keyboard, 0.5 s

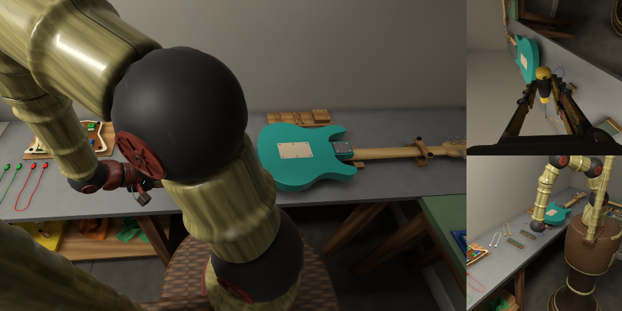R -117 655 445, 74 54 40, -48 84 -26, 32. Base. Camera 832, 2 78 62, 100 -3 0

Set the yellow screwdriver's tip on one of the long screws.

> d135 r69 w38 k19 q16 l15 x32
